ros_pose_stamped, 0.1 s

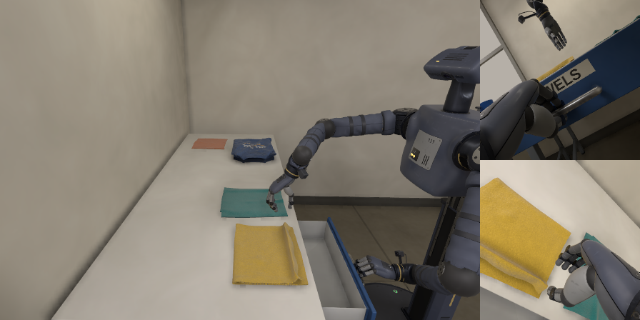R 610 -5 920, -21 1 -98, 98 -3 -21, 40, tips 15 19 124, 21 74 125, 4 74 125, -12 74 122, -27 77 109. L 327 88 685, 77 -17 -62, -62 4 -78, 0, tips 15 -43 122, 22 -53 124, 4 -48 122, -12 -49 120, -28 -57 110. Base. Camera 777 900 1487, 0 -93 -38, -100 0 0
right_pose: {position: {x: 0.6099, y: -0.0046, z: 0.9202}, orientation: {x: -0.714, y: -0.692, z: 0.074, w: 0.076}}
right_gripper: {position: 0.0397}
right_thumb: {thumb_x: 0.0151, thumb_y: 0.0193, thumb_z: 0.1244}
right_index: {index_x: 0.0210, index_y: 0.0740, index_z: 0.1255}
right_middle: {middle_x: 0.0042, middle_y: 0.0740, middle_z: 0.1251}
right_ring: {ring_x: -0.0122, ring_y: 0.0744, ring_z: 0.1220}
right_little: {little_x: -0.0273, little_y: 0.0769, little_z: 0.1090}
left_pose: {position: {x: 0.3274, y: 0.0884, z: 0.6846}, orientation: {x: -0.594, y: 0.676, z: -0.354, w: 0.256}}
left_gripper: {position: 0.0000}
left_thumb: {thumb_x: 0.0155, thumb_y: -0.0425, thumb_z: 0.1217}
left_index: {index_x: 0.0217, index_y: -0.0529, index_z: 0.1239}
left_middle: {middle_x: 0.0038, middle_y: -0.0476, middle_z: 0.1221}
left_ring: {ring_x: -0.0124, ring_y: -0.0487, ring_z: 0.1199}
left_little: {little_x: -0.0284, little_y: -0.0570, little_z: 0.1095}
base: {forward: 0.0000, left: 0.0000, turn_left: 0.000}

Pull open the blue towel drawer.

right_pose: {position: {x: 0.6089, y: -0.0050, z: 0.9209}, orientation: {x: -0.714, y: -0.692, z: 0.073, w: 0.076}}
right_gripper: {position: 0.0399}
right_thumb: {thumb_x: 0.0152, thumb_y: 0.0191, thumb_z: 0.1244}
right_index: {index_x: 0.0210, index_y: 0.0741, index_z: 0.1254}
right_middle: {middle_x: 0.0042, middle_y: 0.0741, middle_z: 0.1251}
right_ring: {ring_x: -0.0122, ring_y: 0.0745, ring_z: 0.1219}
right_little: {little_x: -0.0273, little_y: 0.0771, little_z: 0.1090}
left_pose: {position: {x: 0.3065, y: 0.0872, z: 0.6896}, orientation: {x: -0.594, y: 0.673, z: -0.357, w: 0.257}}
left_thumb: {thumb_x: 0.0214, thumb_y: -0.0777, thumb_z: 0.0999}
left_index: {index_x: 0.0193, index_y: -0.0336, index_z: 0.1138}
left_middle: {middle_x: 0.0052, middle_y: -0.0432, middle_z: 0.1190}
left_ring: {ring_x: -0.0120, ring_y: -0.0464, ring_z: 0.1188}
left_little: {little_x: -0.0272, little_y: -0.0538, little_z: 0.1086}
base: {forward: 0.0001, left: 0.0000, turn_left: 0.000}
